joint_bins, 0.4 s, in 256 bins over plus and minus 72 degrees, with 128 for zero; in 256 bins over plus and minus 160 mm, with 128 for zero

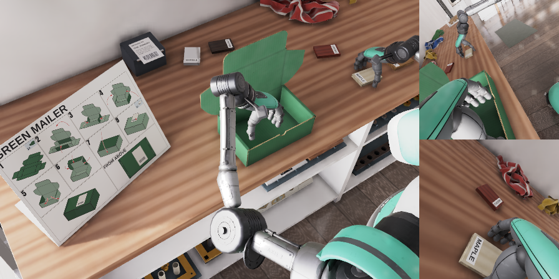R joints 1 58 14 91 50 -61 14, 485 -554 864, 1 0 -100, 95 -32 1, 79, tips 15 0 124, 21 94 125, 4 94 125, -13 95 122, -27 93 108. L joints 67 10 -42 77 79 -98 -41, 487 -33 1002, -11 3 -99, 13 99 2, 70, tips 15 -4 124, 21 -89 125, 4 -90 125, -12 -90 122, -28 -91 108. Torso joints 260. Base. Camera 18 594 1924, 46 -42 -78, -68 -73 -1

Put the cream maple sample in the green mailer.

128 128 128 128 128 128 128 149 128 138 128 128 117 128 128 118 128 128 118 128 128 115 130 128 128 128 128 128 128 128 186 128 128 128 128 128 128 128 128 128 128 128 128 128 128 128 128 128 128 128
